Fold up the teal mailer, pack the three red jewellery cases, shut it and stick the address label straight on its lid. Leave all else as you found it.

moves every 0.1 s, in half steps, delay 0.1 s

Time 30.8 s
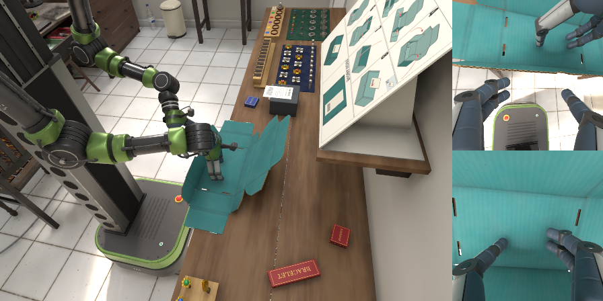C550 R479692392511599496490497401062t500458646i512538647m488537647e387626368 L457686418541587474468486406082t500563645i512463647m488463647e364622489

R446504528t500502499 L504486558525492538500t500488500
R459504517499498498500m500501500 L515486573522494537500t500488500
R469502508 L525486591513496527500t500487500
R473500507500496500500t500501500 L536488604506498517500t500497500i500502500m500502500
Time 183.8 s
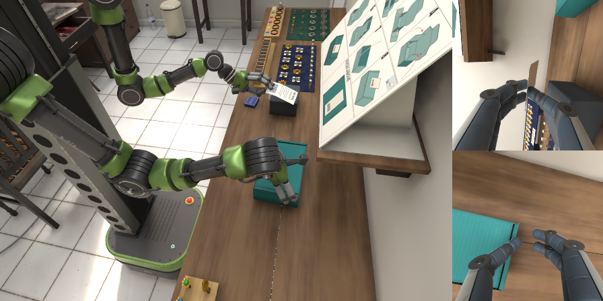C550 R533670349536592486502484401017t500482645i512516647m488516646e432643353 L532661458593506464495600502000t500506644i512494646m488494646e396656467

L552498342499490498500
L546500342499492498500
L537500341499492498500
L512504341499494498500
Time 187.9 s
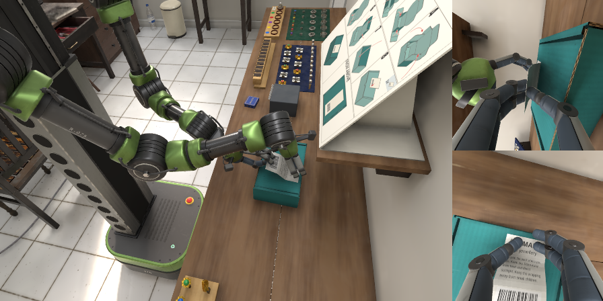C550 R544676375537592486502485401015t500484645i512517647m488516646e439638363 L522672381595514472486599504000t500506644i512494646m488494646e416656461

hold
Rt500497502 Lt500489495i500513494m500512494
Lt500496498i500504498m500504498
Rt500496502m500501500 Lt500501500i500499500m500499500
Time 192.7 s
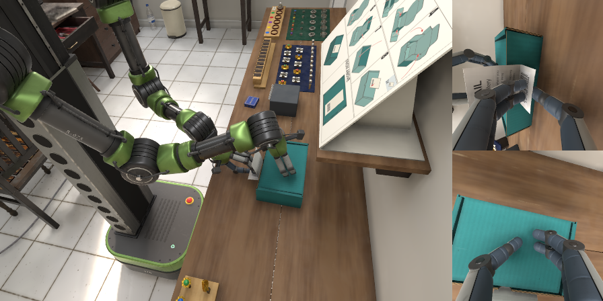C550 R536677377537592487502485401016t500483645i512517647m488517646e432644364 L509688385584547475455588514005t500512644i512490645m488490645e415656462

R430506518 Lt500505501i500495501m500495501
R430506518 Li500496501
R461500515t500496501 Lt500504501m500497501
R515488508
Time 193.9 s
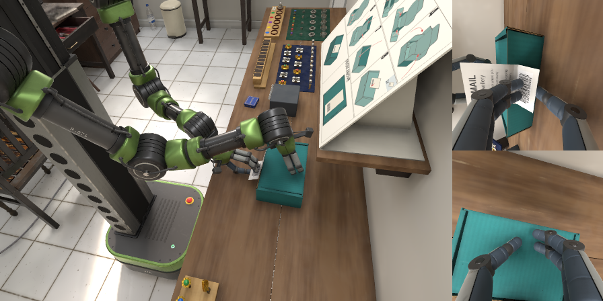C550 R543676378536592486502485401017t500482645i512517647m488517646e438639364 L509687384585547475455588514016t500518646i512485646m488484647e415656462

R427506521
R419506522
R415506523
R414506526t500498501
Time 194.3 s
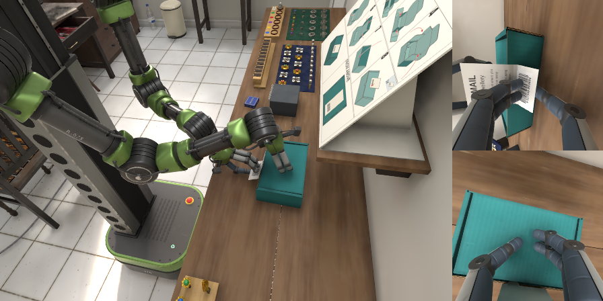C550 R534677381537592486502485401016t500484645i512517647m488517646e430644365 L509687384585547475455588514016t500517646i512485646m488484647e415656462

R441500506
R491486471
R546480447t500498501
R590480440 Lt500500499
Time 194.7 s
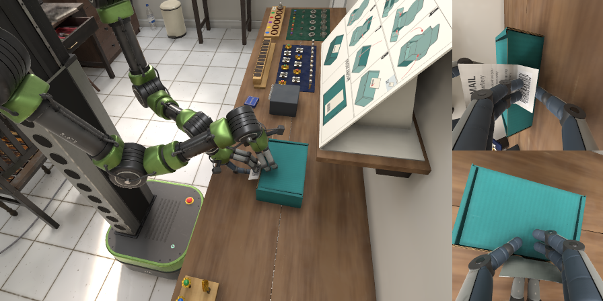C550 R524677382537592486502485401017t500482645i512517647m488517646e422648365 L509687385585547475455588513015t500517646i512485646m488484647e415656462

R597492450t500501500
R583508463t500501500
R548514480
R509512495
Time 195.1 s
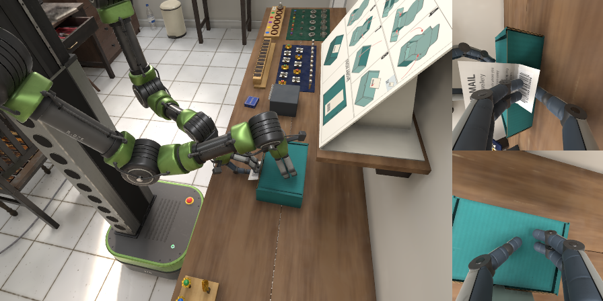C550 R539676373536592486502485401017t500482646i512517647m488517646e435642363 L509687384585547475455588514015t500517645i512485646m488484647e415656462

R473506507
R444506516t500499500 Lt500500501
R427506521
R418506524
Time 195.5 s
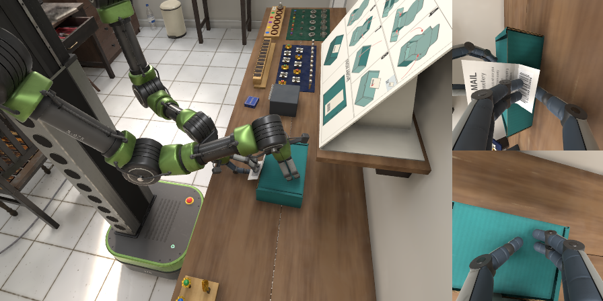C550 R538677373537592486502485401015t500484645i512517647m488517646e434642362 L509687385585547475455588514016t500517645i512485646m488484647e415656462

R416506525t500497501
R413506524
R427506521t500496501
R452506513
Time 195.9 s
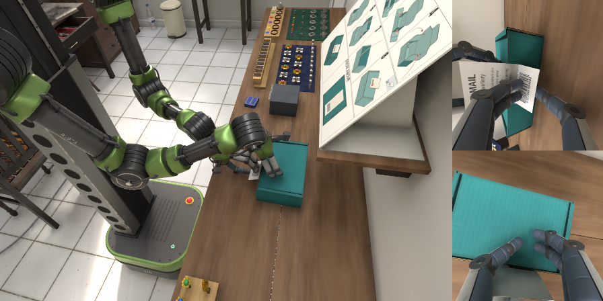C550 R526677377537592486502485401016t500484645i512517647m488517646e423648364 L509687384585547475455588514016t500517646i512485646m488484647e415656462

hold
Lt500499500
R492504502
Rt500496501
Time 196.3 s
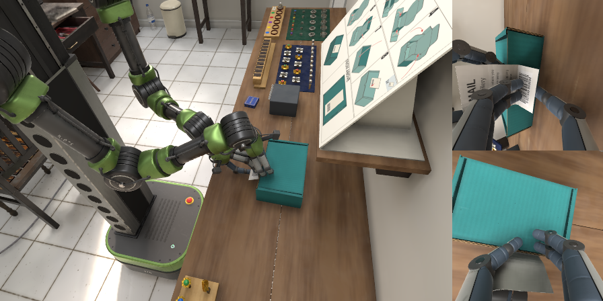C550 R520677378537592486502485401016t500483645i512517647m488517646e418650364 L509687384585547475455588514015t500517646i512485646m488484647e415656462

hold
R492492502t500496502 L489498504t500500499
R494470502 L466498511
R489442487502504499500 L455484529498500494500
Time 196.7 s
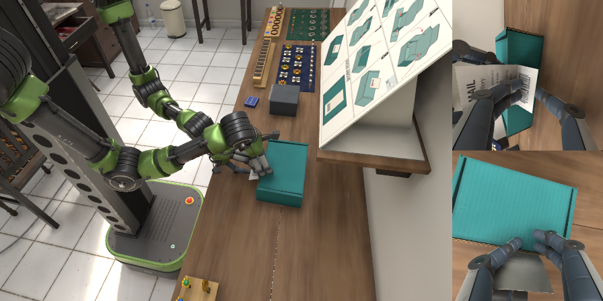C550 R520677378537592486502485401017t500482645i512517647m488517646e418650364 L509687384585547475455588514015t500516646i512485646m488484647e415656462

R481420456505512496500t500501500 L465456560495500485500t500501500
R467416418508520493500t500502499 L486430586493500477500
R458426388512526492500 L510410602490500470500
R452438370514530491500t500502499 L524402606491500467500
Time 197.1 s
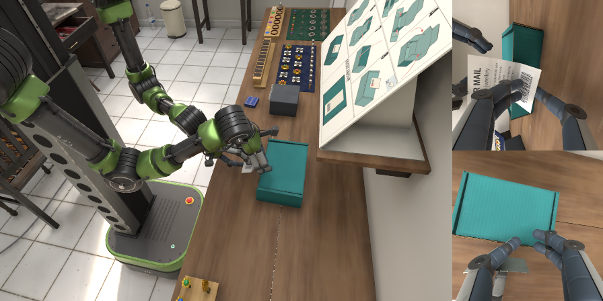C550 R518667373537592487497487401019t500481646i512517647m488517646e418650362 L504682392587541474460591512015t500517645i512485646m488484647e408657471

R451446360514532491500 L530400608491498465500
R453454368513530494500 L530406600491498467500
R460462389511526494500 L525420584493498471500t500501501
R470472421509518495500 L518440562495500478500
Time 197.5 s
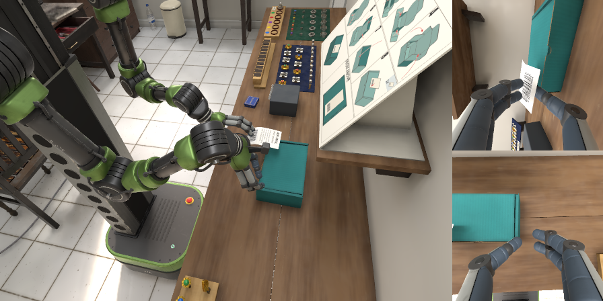C550 R510657351540591488480496402017t500482645i512517647m488517646e413652356 L508666409593524472477597507015t500517645i512485646m488484647e398656480

R481484456 L510466537496500487500
hold
Lt500499500
hold
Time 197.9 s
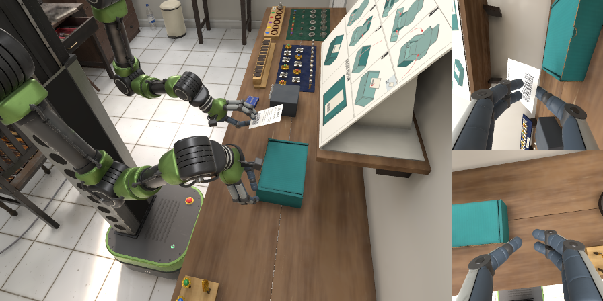C550 R507654341541591489472500404017t500482645i512517647m488517646e411652353 L511658417595514471486599504016t500518646i512485646m488484647e393655481

L498498501
hold
hold
hold
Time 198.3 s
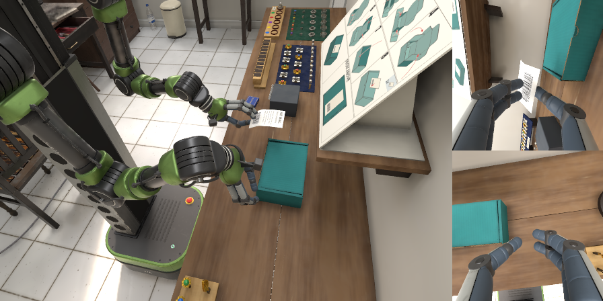C550 R507654341541591488472500404017t500482645i512517647m488517646e411652353 L511658417595514471487599504016t500517646i512485646m488484647e393654481

Lt500500499
hold
hold
hold
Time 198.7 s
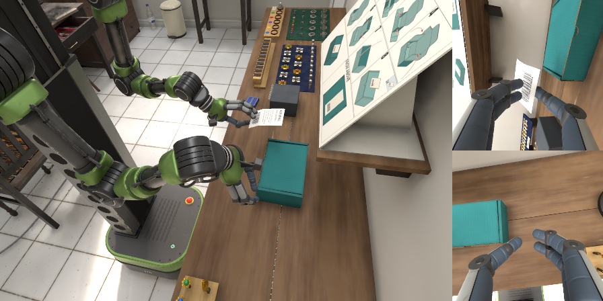C550 R507654341541591488472500404017t500482645i512517647m488517646e411652353 L511658417595514471487599504015t500517645i512485646m488484647e393654481

R514508504496496501500 L505500477502500506500
R532518509495490504500 L514504451501500510500
R557532515491482505500 L527506414500500519500
R578544519489476506500 L537510385500500527500t500500501
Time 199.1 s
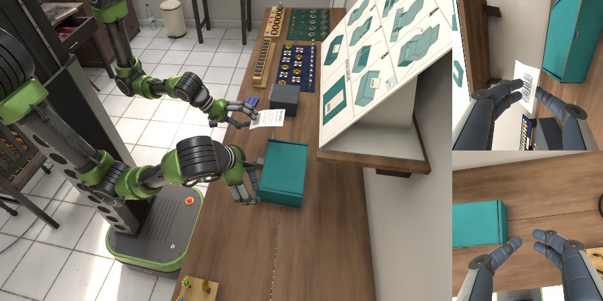C550 R509655342540591488474499404017t500482645i512517647m488517646e413652353 L512658414595516472485599504015t500517645i512485646m488484647e396655480

R591552521485470507500 L543510366500502532500
R596554524485468507500 L544516362501502535500
R596552526485468507500 L542536375504502545500
R590550526485470507500 L538558397508500552500
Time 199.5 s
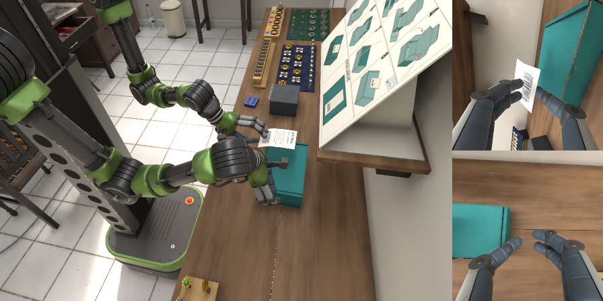C550 R523663345538591487489491401017t500482645i512517647m488517646e423647352 L519661394591531471469595504016t500517646i512485646m488484647e414657465

R563534520489478506500 L527558435510502543500
R533518512 L515546468507502529500
L503532491503502516500
L497520499501500508500
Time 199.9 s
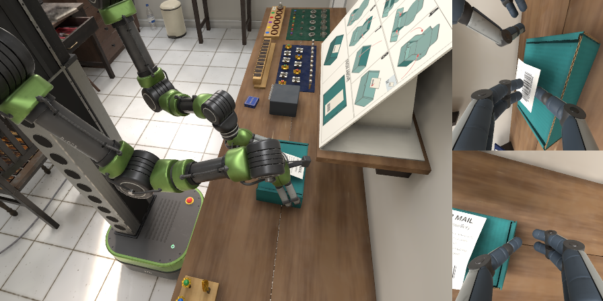C550 R535670348537592486503484401017t500482645i512517647m488517646e433642353 L524671381581553473448585509016t500517646i512485646m488484647e428653451

Lt500499499
L500504500501500502500
R500500500 L500502500
hold
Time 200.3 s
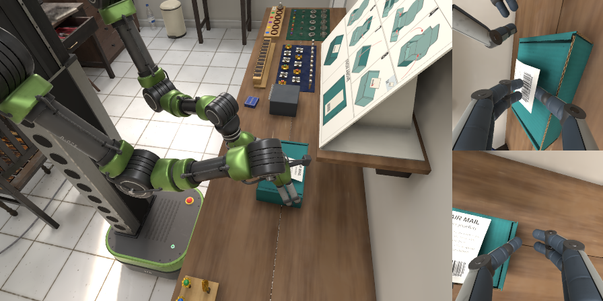C550 R535670348537592486503484401017t500482645i512517647m488517646e433642353 L524673381579556473445583509015t500516645i512485646m488484647e429653451

Lt500501500
hold
hold
hold
